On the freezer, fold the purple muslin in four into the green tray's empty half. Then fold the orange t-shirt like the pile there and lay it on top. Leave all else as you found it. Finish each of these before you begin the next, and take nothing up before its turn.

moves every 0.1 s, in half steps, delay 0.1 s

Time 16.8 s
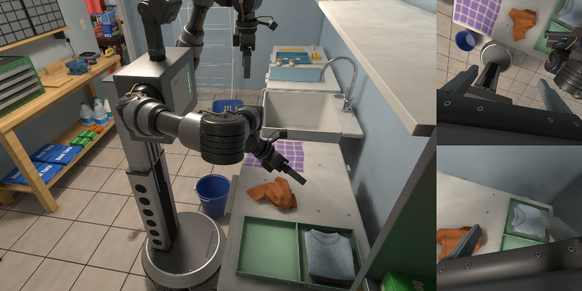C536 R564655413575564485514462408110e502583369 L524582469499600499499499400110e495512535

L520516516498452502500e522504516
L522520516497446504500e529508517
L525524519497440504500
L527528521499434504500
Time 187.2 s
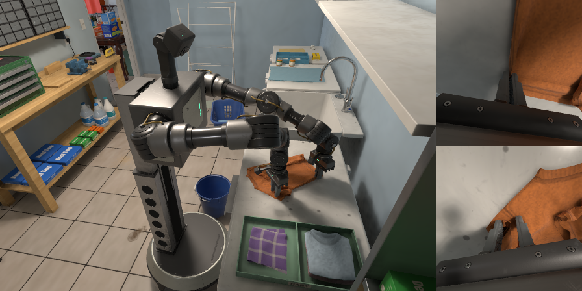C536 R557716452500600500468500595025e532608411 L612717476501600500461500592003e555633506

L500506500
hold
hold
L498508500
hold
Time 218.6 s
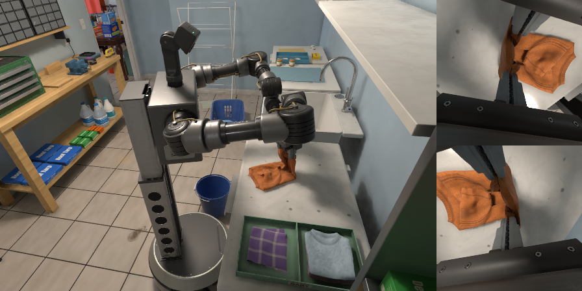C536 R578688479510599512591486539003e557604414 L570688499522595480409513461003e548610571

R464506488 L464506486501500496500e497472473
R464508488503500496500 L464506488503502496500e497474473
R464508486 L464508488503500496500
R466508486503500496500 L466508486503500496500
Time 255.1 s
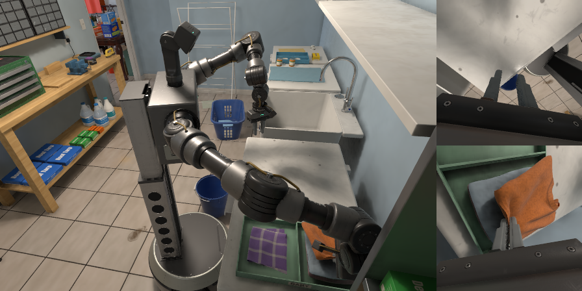C536 R588698364511587549514450585004e525618358 L546680519501600500408501461028e541588576

R497510491
R498508489498500500500
R496508489496500501500
R497508491496500501500
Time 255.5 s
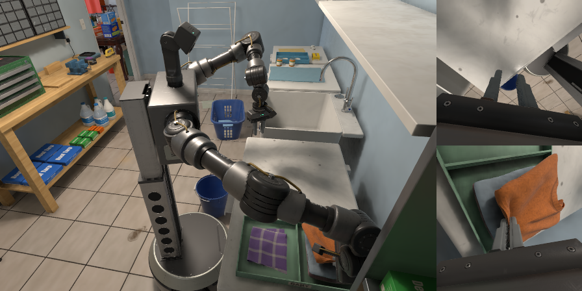C536 R588700361510588547515452586004e526619359 L546680519501600500408501461028e541588576

R497508491496500501500
R497510491496500499500
R498510489494500501500
R498510489494500501500
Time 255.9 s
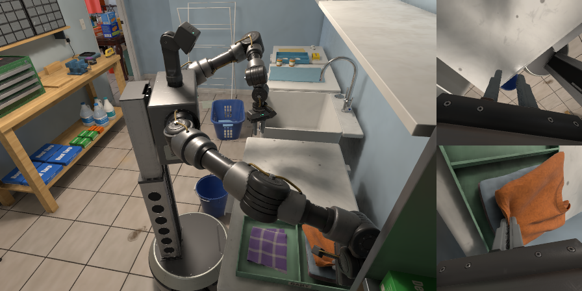C536 R587702360509589545515454587004e526620359 L546680519501600500408501461028e541588576

R497508491494498501500
R497508491494500501500
R499506494
R499504496
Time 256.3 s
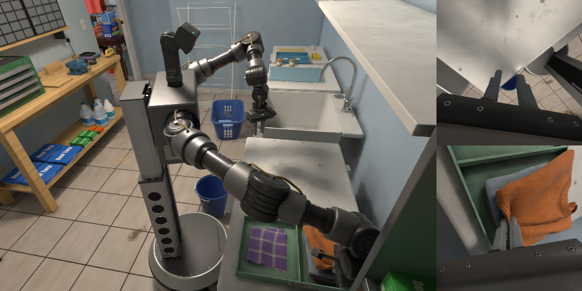C536 R587704358509591541515458589004e526620359 L546680519501600500408500461028e541588576

hold
hold
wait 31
L516500476492504499508
L531500451483506495515
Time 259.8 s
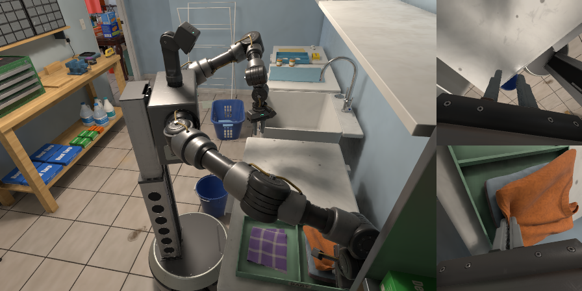C536 R587704358509591541516458589004e526620359 L546680519501600500408501461028e541588576

L539500438477508494500
L540500436477510494519
L542498436477510494500e507518493
L542498436477508494507
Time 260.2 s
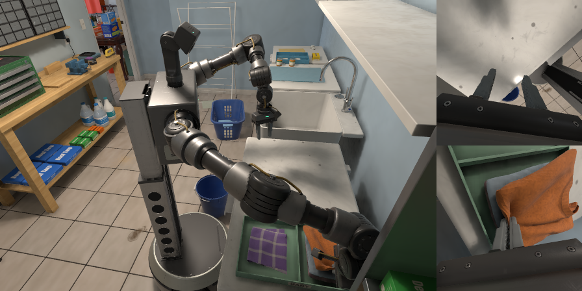C536 R587704358509591541516458589004e526620359 L552680509503599487406499466050e543592576

L539498438477508494500
L537500438477508494507
L539498438477510494500
L541498438475510494506
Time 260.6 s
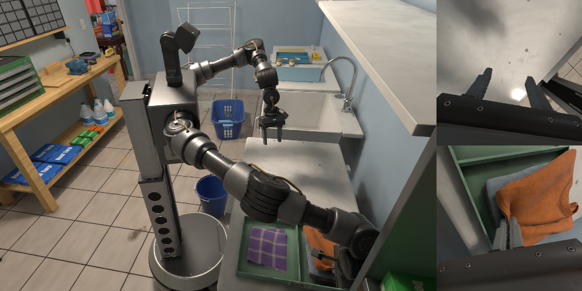C536 R587704358509591541516458589004e526620359 L560679496506596471404497472064e545597574

L539496438475508494500
L539498438477508494507
L539498438477508494500e508530487
L539496438477508494507e507528483
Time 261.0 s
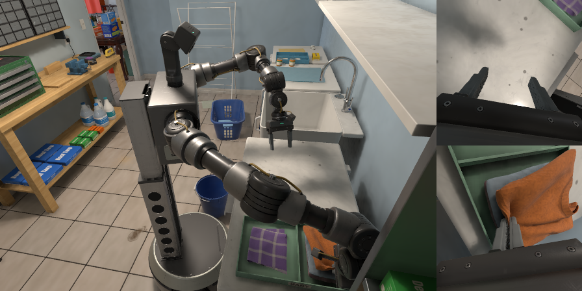C536 R587704358509591541516458589004e526620359 L568679484507589456402497479077e547604573

L539496438477508492500
L539496438477508492506
L537496438475510494500
L534496443477508494500
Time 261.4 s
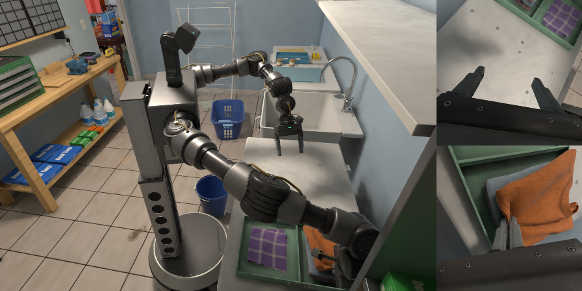C536 R587704358509591541516458589004e526620359 L576678471508581442401499485090e548610569

L525498462485504495500
hold
L500498498498500500500
hold
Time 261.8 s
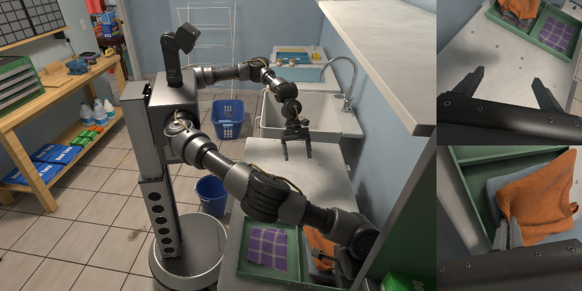C536 R587704358509591541516458589004e526620359 L581678463507575434401500489090e549615565

hold
hold
R503498496
R505496493500498500500
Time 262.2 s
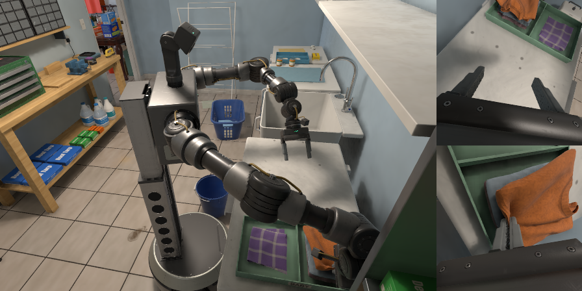C536 R587704358509591541516458589004e526620359 L581678464507574433401500489090e549615566

R507494493 L500500500
R507496495498498500507
hold
R501498496500500500510
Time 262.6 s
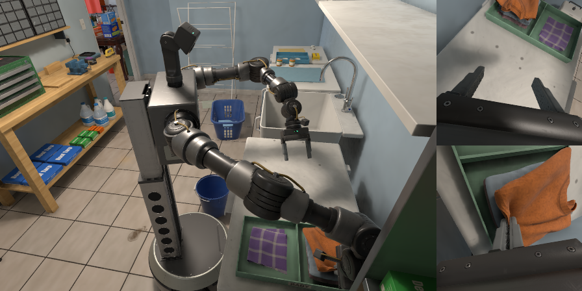C536 R588703356508591541515458590004e529620361 L581678463507574433401500489090e549615566

R500498498500500500504
hold
hold
hold
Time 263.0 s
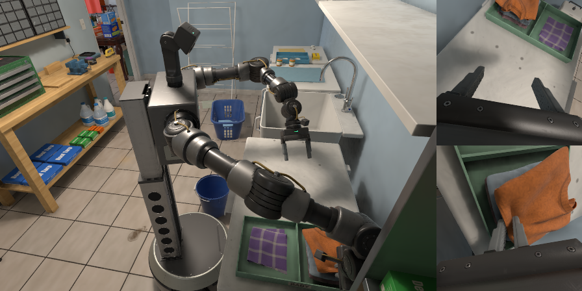C536 R588703356508591541515458590013e529620362 L581678463507574433401500489090e549615566

R500498500
R500498500500500500505
hold
hold
